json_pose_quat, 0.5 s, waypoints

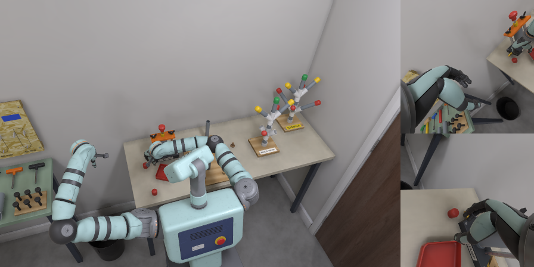R 561 119 91, 0 -12 -99, 91 41 -5, 40, tips 12 13 105, 20 66 105, 5 65 105. L 419 383 362, 0 0 -100, -100 0 0, 40, tips 12 -13 105, 20 -66 106, 5 -65 105. Base. Camera -509 231 1417, 65 -24 -72, -31 -95 3
{"right": {"position": [0.561, 0.119, 0.091], "rotation": [0.032, 0.540, 0.840, -0.051], "gripper": 0.040, "thumb": [0.012, 0.013, 0.105], "index": [0.020, 0.066, 0.105], "middle": [0.005, 0.065, 0.105]}, "left": {"position": [0.419, 0.383, 0.362], "rotation": [0.001, 0.707, -0.707, -0.002], "gripper": 0.040, "thumb": [0.012, -0.013, 0.105], "index": [0.020, -0.066, 0.106], "middle": [0.005, -0.065, 0.105]}, "base": [0.000, 0.000, 0.000]}

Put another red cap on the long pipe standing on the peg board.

{"right": {"position": [0.604, 0.152, 0.059], "rotation": [0.003, 0.510, 0.860, 0.000]}, "left": {"gripper": 0.041}}
